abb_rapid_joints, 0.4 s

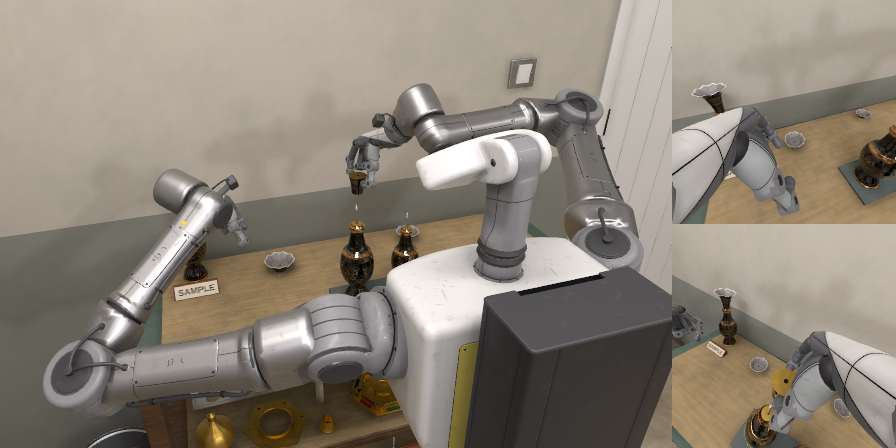R joints 102 51 -67 126 76 -72 99, 540 58 1119, -6 33 -94, 98 21 1, 19, tips 15 25 122, 18 73 123, 7 48 68, -12 46 60. L joints 22 74 8 133 85 -76 62, 530 319 1035, 0 -50 -87, -100 0 0, 30, tips 14 -19 122, 16 -83 124, 7 -47 80, -11 -44 71. Torso joints 604. Base. Camera -466 381 1593, 85 -23 -48, -27 -96 -3
T_ROB_R: MoveAbsJ [102.4,51.1,-67.0,126.3,76.1,-71.9,99.4], vmax, fine, tool0;
T_ROB_R: g_MoveTo 19.5;
T_ROB_R: Set_thumb [15.5,24.7,121.8];
T_ROB_R: Set_index [17.6,72.9,123.2];
T_ROB_R: Set_middle [6.9,47.9,67.7];
T_ROB_R: Set_ring [-11.5,46.2,60.5];
T_ROB_L: MoveAbsJ [21.8,74.4,7.8,133.1,85.0,-76.4,62.0], vmax, fine, tool0;
T_ROB_L: g_MoveTo 29.8;
T_ROB_L: Set_thumb [14.5,-19.0,122.4];
T_ROB_L: Set_index [16.3,-82.8,123.7];
T_ROB_L: Set_middle [6.9,-47.2,79.7];
T_ROB_L: Set_ring [-10.5,-43.7,71.3];
Set_torso [603.6];
Set_base [0.0,0.0,0.0];

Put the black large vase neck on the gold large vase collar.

T_ROB_R: MoveAbsJ [102.5,50.3,-68.8,128.5,73.5,-72.5,104.0], vmax, fine, tool0;
T_ROB_R: g_MoveTo 4.0;
T_ROB_R: Set_thumb [15.3,29.8,120.5];
T_ROB_R: Set_index [18.6,67.0,121.3];
T_ROB_R: Set_middle [6.9,47.9,67.6];
T_ROB_R: Set_ring [-11.6,46.2,60.4];
T_ROB_L: MoveAbsJ [21.6,74.3,7.8,133.2,84.9,-76.3,62.0], vmax, fine, tool0;
T_ROB_L: g_MoveTo 30.1;
T_ROB_L: Set_thumb [13.8,-19.0,122.3];
T_ROB_L: Set_index [16.3,-82.9,123.8];
T_ROB_L: Set_middle [6.9,-47.2,79.8];
T_ROB_L: Set_ring [-10.5,-43.2,70.5];
